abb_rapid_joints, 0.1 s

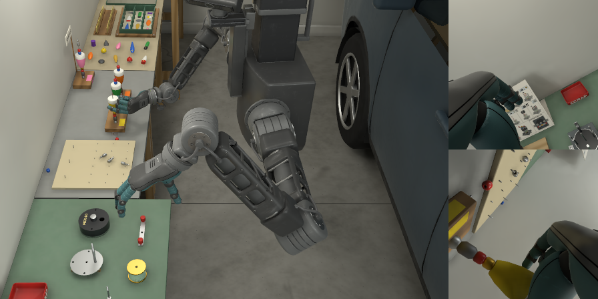R joints 5 81 -56 102 -98 -47 76, 502 -448 122, 93 -37 0, 37 93 0, 35, tips 15 12 124, 15 81 126, 7 44 70, -10 41 62. L joints -13 86 63 104 90 -104 10, 382 529 552, 0 0 -100, -100 0 0, 96, tips 15 12 123, 21 -106 124, 4 -106 125, -13 -107 122. Torso joints 452. Base. Camera 375 1339 1389, -14 -75 -65, -99 15 4
T_ROB_R: MoveAbsJ [5.1,80.7,-56.1,102.4,-98.0,-47.1,76.4], vmax, fine, tool0;
T_ROB_R: g_MoveTo 34.8;
T_ROB_R: Set_thumb [14.7,12.3,124.5];
T_ROB_R: Set_index [14.6,80.6,125.7];
T_ROB_R: Set_middle [6.6,43.6,69.6];
T_ROB_R: Set_ring [-9.9,40.7,61.7];
T_ROB_L: MoveAbsJ [-12.7,85.7,63.0,103.7,90.4,-103.5,10.1], vmax, fine, tool0;
T_ROB_L: g_MoveTo 96.0;
T_ROB_L: Set_thumb [15.0,12.0,123.1];
T_ROB_L: Set_index [21.1,-105.6,124.2];
T_ROB_L: Set_middle [4.0,-106.2,125.3];
T_ROB_L: Set_ring [-12.6,-106.9,121.5];
Set_torso [451.7];
Set_base [0.0,0.0,0.0];

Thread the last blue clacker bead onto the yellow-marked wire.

T_ROB_R: MoveAbsJ [4.8,80.9,-56.2,102.7,-97.8,-47.4,76.2], vmax, fine, tool0;
T_ROB_R: g_MoveTo 34.3;
T_ROB_R: Set_thumb [15.1,13.0,124.5];
T_ROB_R: Set_index [14.6,81.4,125.7];
T_ROB_R: Set_middle [6.6,43.6,73.0];
T_ROB_R: Set_ring [-9.9,40.0,65.4];
